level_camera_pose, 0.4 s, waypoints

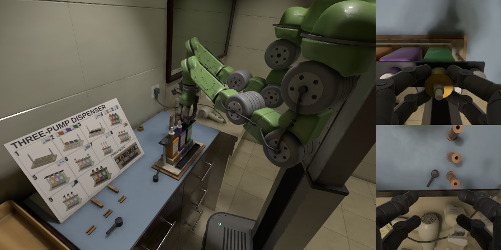R 42 421 1059, 0 100 0, -88 0 47, 49, tips 19 -32 146, 18 33 146, -18 32 146, -18 -32 146. L 31 460 797, 0 100 0, 50 0 86, 19, tips 19 18 147, 18 -17 147, -18 -17 146, -18 17 147. Base. Camera 650, 4 52 85, 100 -8 0
R511605515500600500412500547049t500500500i500500500m500500500r500500500 L508615449500600500550500586019t500500500i500500500m500500500r500500500 B500500500

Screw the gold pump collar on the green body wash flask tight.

R511605515500600500411500546049 L508615449501600501597499524000t499471484i500541474m500540475r500459474
